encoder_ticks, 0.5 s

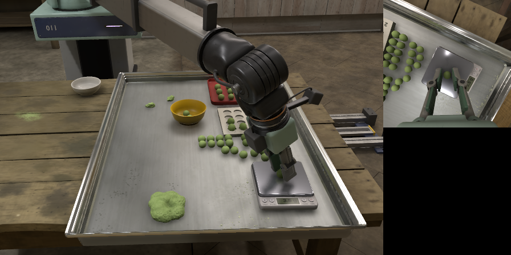R joints -30 87 234 232 21 -86 -87, 816 532 45, -16 32 -93, 90 44 0, 22. Torso joints 253. Camera 1375 340 494, -85 3 -53, 4 100 -2
1709,3040,234,232,2287,1067,1055,22,253

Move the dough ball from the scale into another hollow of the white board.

1709,3039,234,232,2285,1067,1055,16,253
